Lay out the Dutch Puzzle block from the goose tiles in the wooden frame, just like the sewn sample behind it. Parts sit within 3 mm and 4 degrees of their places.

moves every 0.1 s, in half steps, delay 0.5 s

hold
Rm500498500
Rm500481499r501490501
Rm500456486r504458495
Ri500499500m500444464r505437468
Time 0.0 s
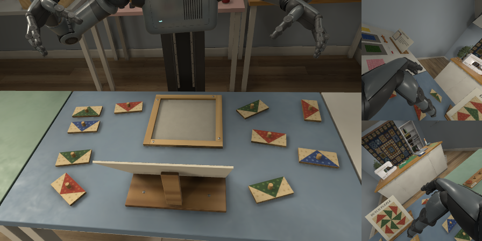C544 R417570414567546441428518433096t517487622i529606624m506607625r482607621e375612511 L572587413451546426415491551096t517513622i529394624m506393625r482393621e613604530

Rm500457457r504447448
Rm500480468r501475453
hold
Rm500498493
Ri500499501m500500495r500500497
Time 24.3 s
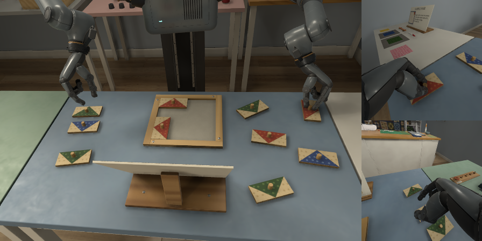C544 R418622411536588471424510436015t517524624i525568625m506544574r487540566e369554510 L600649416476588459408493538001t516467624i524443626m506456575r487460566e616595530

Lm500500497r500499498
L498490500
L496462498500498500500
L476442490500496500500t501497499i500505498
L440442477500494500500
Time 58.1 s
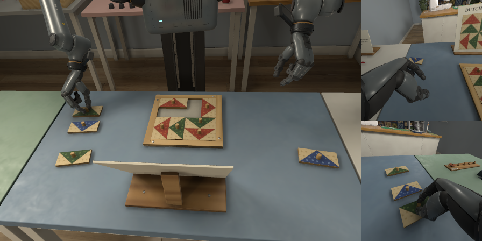C544 R403649429536589471427507432000t517533623i524557625m506544569r487540562e372555526 L571622420455589495466488593015t517475624i525432625m506457575r487460566e615551525

R575486423
R585494433498500500500i500496498
R595494451496502498500m500500499
R604494475494506498500e535472364
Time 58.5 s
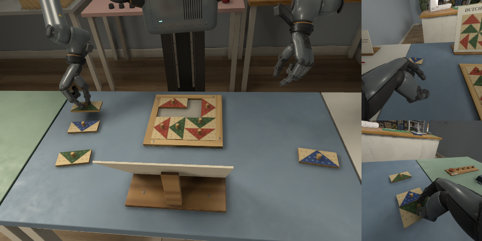C544 R409638423535589471427507432001t516533623i524556625m506544568r487541561e371555523 L571622420455589494466489593015t517475624i525432625m506457575r487460566e615551525

R610496493492506500500
R610496509492506500500
R608498521492508500500
R606496531492508500500e583500385
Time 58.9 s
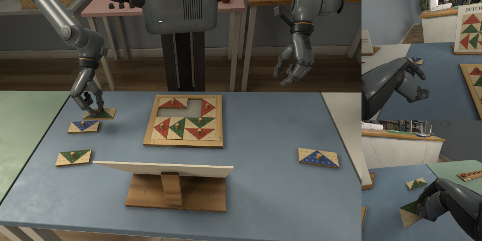C544 R427636408536588470427506432001t516533623i524556624m506544569r487541561e371550492 L571622420455589495466488593015t517475624i525432625m506457575r487460566e615551525

R606496537492508500500e597506391
R604500537492506500500e607518401
R600508537492506500500e615530411
R584524531492506500500 L500500500
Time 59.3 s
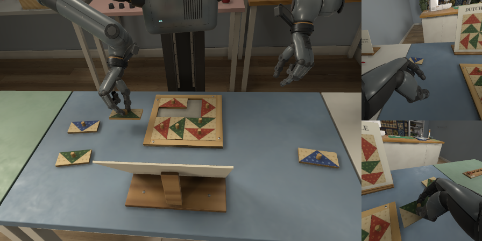C544 R450635409533587463423502436001t516533623i524556624m506544568r487541561e383547465 L571622420455589495466488593015t517475624i525432625m506457575r487460566e615551525

R564538523494504500500
R534536514
R510526506
R498518502
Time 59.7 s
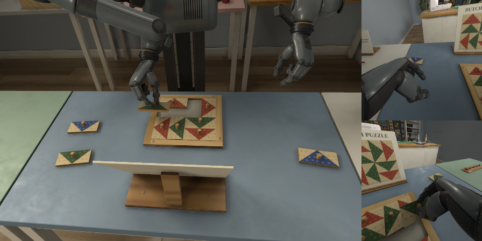C544 R472635417531584455420498440001t516533623i524556624m506544568r487541561e406550443 L571622420455589495466488593015t517475624i525432625m506457575r487460566e615551525

R498512500
hold
R500502500
hold
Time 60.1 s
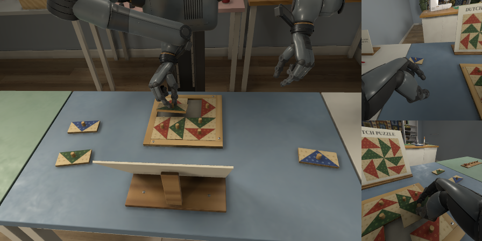C544 R481642420530583452419496442001t516533623i524556624m506544568r487541561e419558435 L571622420455589495466488593015t517475624i525432625m506457575r487460566e615551525

hold
hold
R498502500508494498500
R498506500514488496500
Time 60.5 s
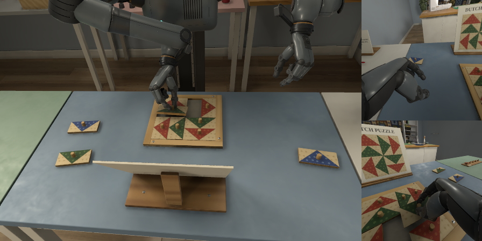C544 R481643420530583453419496442001t516533623i524556624m506544568r487541561e419559435 L571622420455589495466488593015t517475624i525432625m506457575r487460566e615551525

R496512500510490496500
R496516502
R496510506
R496504508502500500500
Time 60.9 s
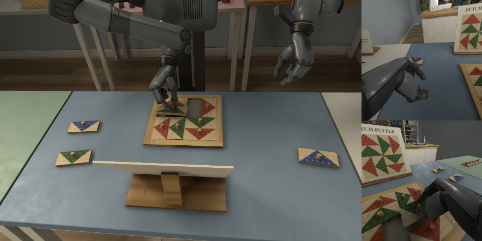C544 R481644420531584455420498440001t516533623i524556624m506544568r487541561e418559436 L571622420454589495466488593015t517475624i525432625m506457575r487460566e615551525

R496504504508500500500
R496504498516500500500
R496506496520500498500
R498506498520500498500
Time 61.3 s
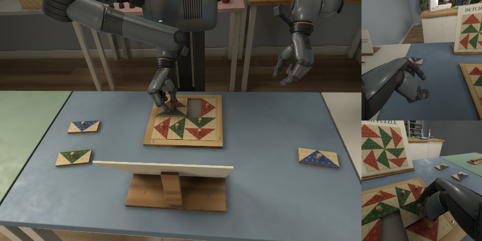C544 R480646420535585460422502437001t516533623i524556624m506544568r487541561e415559437 L571622420455589495466488593015t517475624i525432625m506457575r487460566e615551525

R500504498
R500504500504500500500
R500504500502500500500
hold
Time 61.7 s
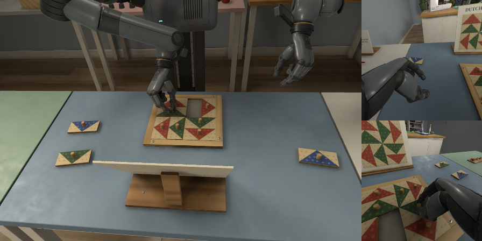C544 R480647421535588469422509438001t516533623i524556624m506544568r487541561e411558438 L571622420455589495466488593015t517475624i525432625m506457575r487460566e615551525

hold
R500502500t501502500i500498500
Rt500501500i500501500
R500500500t500499500
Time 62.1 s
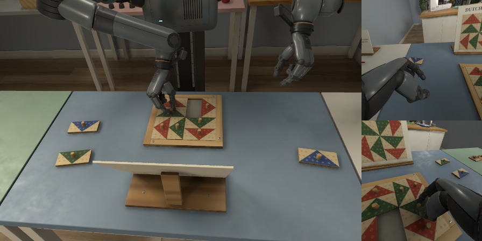C544 R480648420535590474422513438000t517533623i524557624m506544568r487541561e409558439 L571622420455589495466488593015t517475624i525432625m506457575r487460566e615551525

R500496500t500498500i500502500
R498476498500502500500t500497500i500502500
R490452494498508500500t500497500i500503500
R466446482498518500500t500494500i501509500m500500503r500499502
R440452467498526500500m500500505r500499504
R422468455496530500500m500500505r500499504
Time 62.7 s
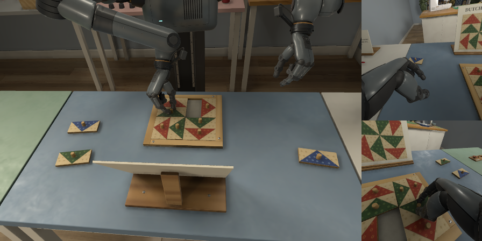C544 R480648420535590474422513438002t516532623i524558624m506544568r487541561e409557439 L571622420455589495466488593015t517475624i525432625m506457575r487460566e615551525

R411486451496532500500m500500504r500500503
R409498449498534500500i500501500r500500502
R411500449498534502500m500500502
R413498449496532502500r500500501e474496526
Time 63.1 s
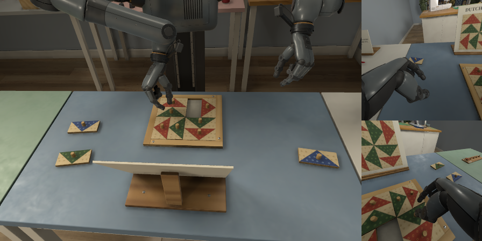C544 R475639418533590470417512446010t516527623i525563624m506544569r487541562e406553442 L571622420454589495466488593015t517475624i525432625m506457575r487460566e615551525

R413498451496532502500
R413498451496532502500
R411498449498532502500
R411498449498534502500
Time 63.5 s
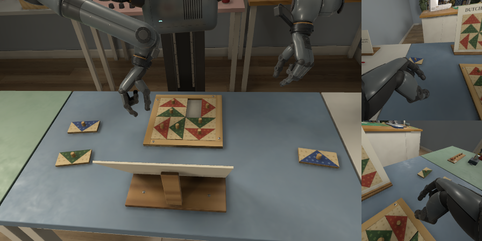C544 R453635405523589460405511470014t516525623i525568624m506544574r487540566e392551452 L571622420455589495466488593015t517475624i525432625m506457575r487460566e615551525

R413500449496534502500
R415502449496532502500
R415506451498532504500
R430520459498528504500
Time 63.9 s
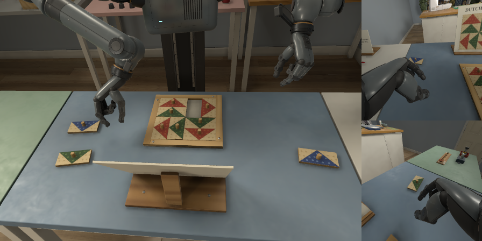C544 R436635395513588455401510491014t516525623i525568624m506544575r487540566e389551456 L571622420454589495466488593015t517475624i525432625m506457575r487460566e615551525

R448534469498524502500
R472532484498514502500
R492522496e508506490
R502514500500500500500e508500492
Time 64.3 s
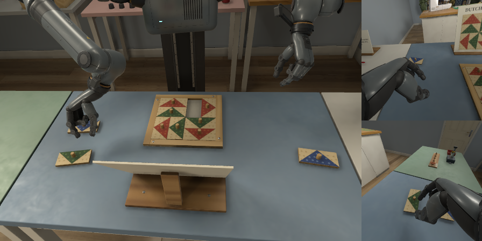C544 R417635384500587451402509516014t516525623i525568624m506544575r487540566e386553458 L571622420455589495466488593015t517475624i525432625m506457575r487460566e615551525

R502508500
R500506500
hold
hold
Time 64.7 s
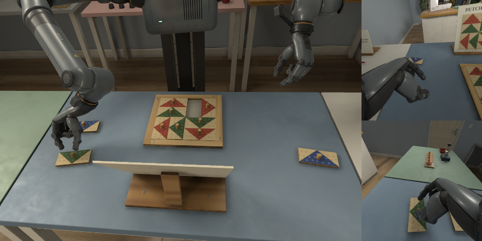C544 R407642378492587451405507529014t516525623i525568624m506544575r487540566e388557454 L571622420455589495466488593015t517475624i525432625m506457575r487460566e615551525

hold
R502510502t501502500i500499500
R502520502t501504500i500497500
R500524502
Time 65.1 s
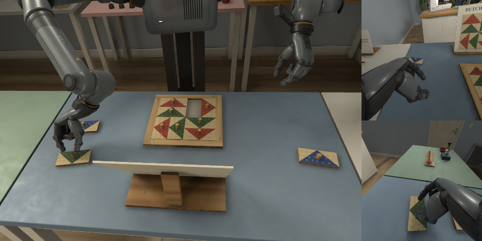C544 R407643378492587451405508529014t516525623i525568624m506544575r487540566e389558453 L571622420455589495466488593015t517475624i525432625m506457575r487460566e615551525

R500522502t500504500i500497500
R500514502i500497500
R500506500t500503500i500497500
Rt500503500i500497500
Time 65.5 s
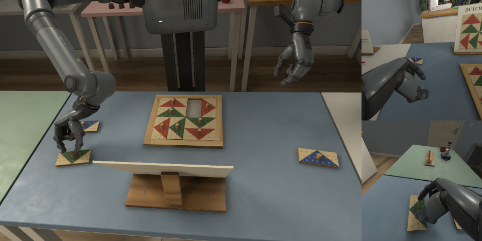C544 R407645378492587451405508529012t517527623i525567624m506544575r487540566e389559452 L571622420455589495466488593015t517475624i525432625m506457575r487460566e615551525

R500504500t500503500i500496500
R498506500t500503500
R498508500t500503500i500496500
Rt499504500i500501500
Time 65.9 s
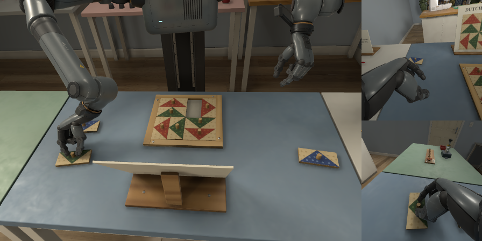C544 R407649379492587451405508529007t517530623i525563625m506544575r487540566e390560452 L571622420455589495466488593015t517475624i525432625m506457575r487460566e615551525

hold
Rt499505500
Rt499506500
Rt499506500
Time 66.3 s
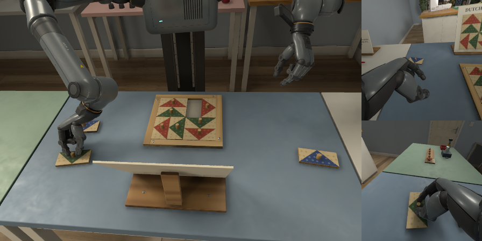C544 R407649379492587451405508529003t518532624i525560625m506544575r487540566e390560452 L571622420454589494466488593015t517475624i525432625m506457575r487460566e615551525

R496506500t499507499
R496502500t499504499i500498500
Rt500507498i500495499m500500498r500500498
Rt500505498m500500497r500500497
R498502500t500506498i500494498
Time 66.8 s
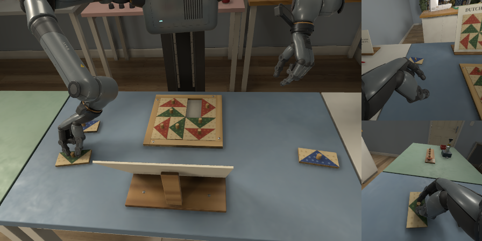C544 R408649379492587451405508529001t518535624i525562625m506544575r487540566e390560452 L571622420454589494466488593015t517475624i525432625m506457575r487460566e615551525

Rm500500497r500500497
Rm500500497
Rm500500497r500501498
hold
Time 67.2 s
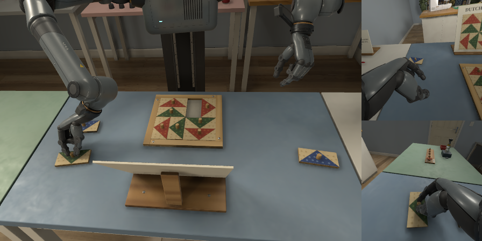C544 R407648379492587451405508529000t517538624i525561625m506544573r487540565e390560452 L571622420455589495466488593015t517475624i525432625m506457575r487460566e615551525

hold
R502474502
R508448506500496500500
R534440518500482502500m500500499r500500499
R562448533502470504500t502505499i500496499
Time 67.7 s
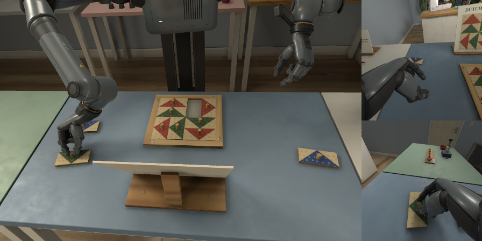C544 R407648379492587451405508529000t517537624i525561625m506544569r487541562e390560452 L571622420455589495466488593015t517475624i525432625m506457575r487460566e615551525

R578466539504464504500
R584484543504464504500
R586494543502464504500
R586496543502464504500
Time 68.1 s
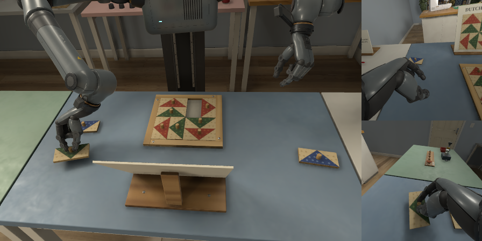C544 R410640380495587451403507524000t516538624i525561625m506544569r487541561e388556455 L571622420455589495466488593015t517475624i525432625m506457575r487460566e615551525

R586496545502464504500e522486484
R587494547502464504500
R588494545502462504500
R588496543502462504500
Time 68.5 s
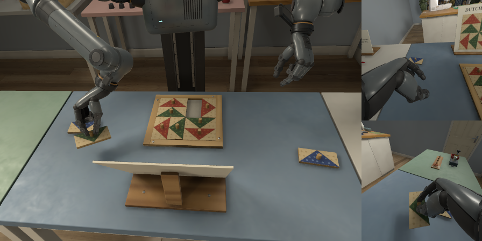C544 R429635390505588453400504497000t517538624i525561625m506544568r487541560e388552456 L571622420455589495466488593015t517475624i525432625m506457575r487460566e615551525

R586496545502464504500
R586496545502464504500
R586496545502464504500
R586496545500464504500
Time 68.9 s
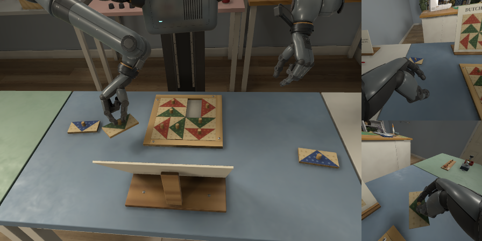C544 R446634399513589456404501473000t517538624i525561625m506544568r487541560e392550453 L571622420455589495466488593015t517475624i525432625m506457575r487460566e615551525

R588496545500464504500e558488471
R586496543500464504500e562490473
R586500545500462504500
R584506543500464504500
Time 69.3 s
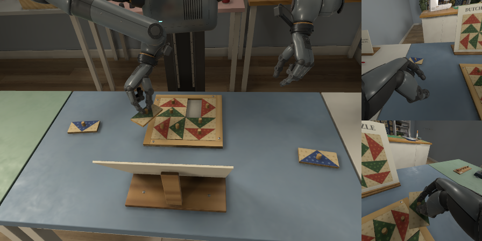C544 R467633410522590463417498445000t517538624i525561625m506544568r487541560e402549445 L571622420455589495466488593015t517475624i525432625m506457575r487460566e615551525

R570524537500470504500
R554538527500478502500
R528536514500488500500
R508524504
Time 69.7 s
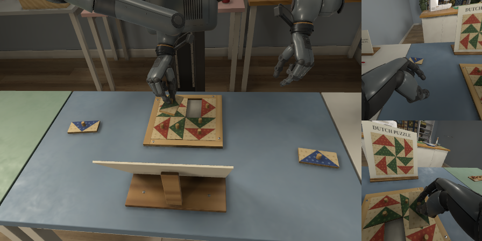C544 R487633420528591470435495424000t517538624i525561625m506544568r487541560e416547439 L571622420455589495466488593015t517475624i525432625m506457575r487460566e615551525

R498516500
R498510500
R500506500
hold
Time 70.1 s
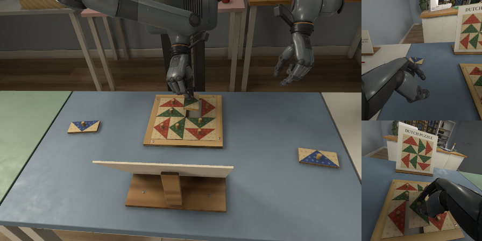C544 R499639426531592475449494414000t517538624i525561625m506544568r487541560e426551435 L571622420455589495466488593015t517475624i525432625m506457575r487460566e615551525

hold
hold
R498504500504504496500
R500508500506508494500
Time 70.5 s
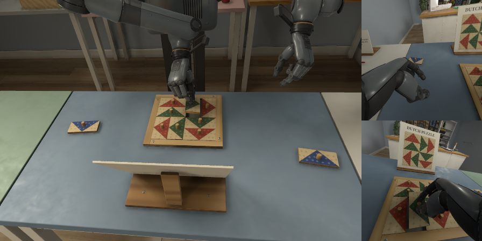C544 R499642426531592475449494414000t517538624i525561625m506544568r487541560e428554434 L571622420455589495466488593015t517475624i525432625m506457575r487460566e615551525

R500514500
R500516502
R504510504
R508504506502500498500
R504506504504500492500
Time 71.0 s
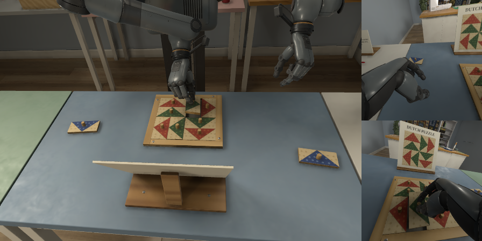C544 R499643426532591476448496415000t517538624i525561625m506544568r487541560e427555434 L571622420455589495466488593015t517475624i525432625m506457575r487460566e615551525

R496510500508500484500
R494512500510500480500
R494514500508500480500
R498510498506500488500
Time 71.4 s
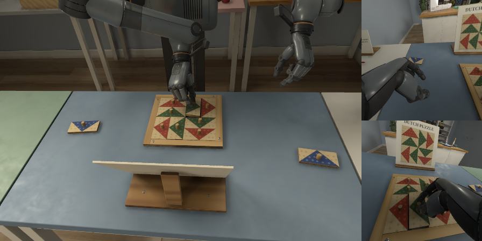C544 R499645426533591476446497416000t517538624i525561625m506544568r487541560e428557434 L571622420455589495466488593015t517475624i525432625m506457575r487460566e615551525

R500506498
R500504498500500500500
hold
hold
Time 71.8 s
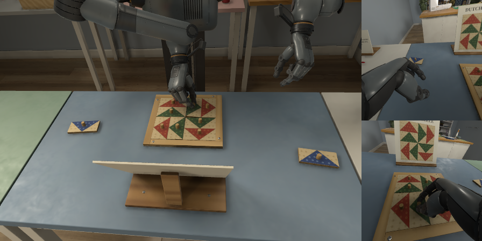C544 R499647426544588481446509416000t517539624i525562625m506544568r487541560e421559435 L571622420455589495466488593015t517475624i525432625m506457575r487460566e615551525

hold
Rt501502499i500497499
R500502500t500501500i500501500
R500500500t500499500
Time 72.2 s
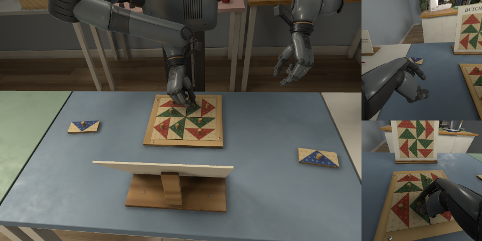C544 R499648426547586483447512416000t517539624i525562625m506544568r487541560e419559435 L571622420455589495466488593015t517475624i525432625m506457575r487460566e615551525

R500496498t500498500i500502500
R498474496t500497500i500502500
R488450492t500497500i500503500
R462440482t500488500i501508500m500500503r500499502
R436444469i501506500m500500505r500499504
R416458459i500503500m500500505r500499505
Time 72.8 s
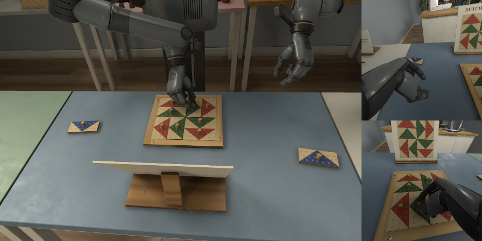C544 R499648426547587483447512416000t517537624i525563625m506544568r487541560e419559435 L571622420455589495466488593015t517475624i525432625m506457575r487460566e615551525

R404472455i500498500m500500504r500500504
R402480453
R403484453e419486589
R403484453r500500501e437492587
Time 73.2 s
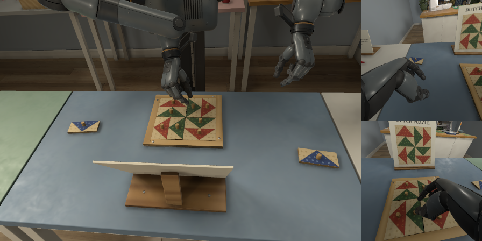C544 R492636422547587482447512416012t517528624i526570625m506543571r487540562e407550442 L571622420454589495466488593015t517475624i525432625m506457575r487460566e615551525

R403484453
R401484453
R402486455500500502500
R404486455
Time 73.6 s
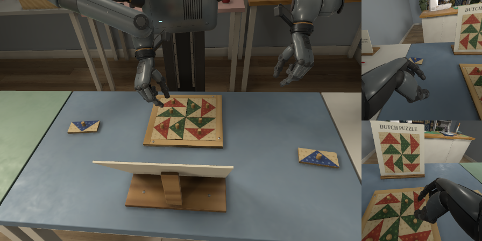C544 R471631412547586483447512416014t517525624i525568625m506543574r487540566e386546461 L571622420454589495466488593015t517475624i525432625m506457575r487460566e615551525

R403484453
R403484453
R406484455
R414486459
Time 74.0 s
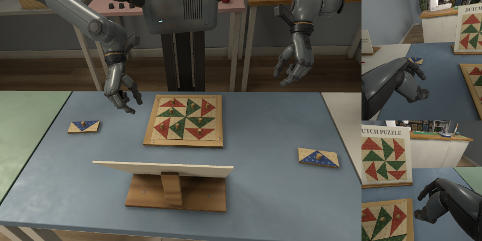C544 R452628404547586483447512416014t517525624i525568625m506543574r487540567e377546475 L571622420454589495466488593015t517475624i525432625m506457575r487460566e615551525

R424488463
R446492473
R466494484
R484496492
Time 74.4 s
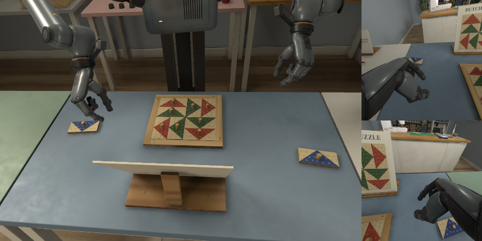C544 R429624392547587483447512416014t517525624i525568625m506543574r487540567e372549489 L571622420454589495466488593015t517475624i525432625m506457575r487460566e615551525

hold
hold
hold
hold
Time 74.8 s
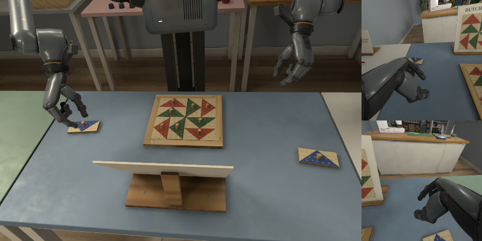C544 R416622386547587483447512416014t517525624i525568625m506543574r487540567e371550491 L571622420455589495466488593015t517475624i525432625m506457575r487460566e615551525

hold
hold
hold
hold
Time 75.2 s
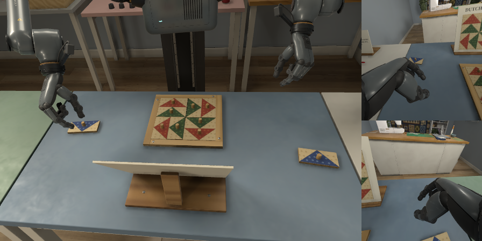C544 R416622386547587483447512416014t517525624i525568625m506543574r487540567e371550491 L571622420455589495466488593015t517475624i525432625m506457575r487460566e615551525

hold
hold
hold
hold
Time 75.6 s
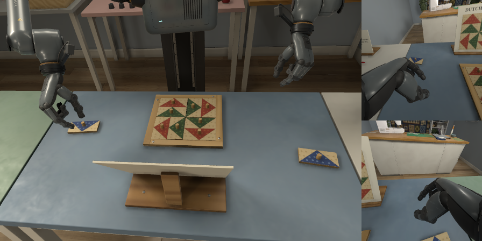C544 R416622386547587483447512416014t517525624i525568625m506543574r487540567e371550491 L571622420455589495466488593015t517475624i525432625m506457575r487460566e615551525

done
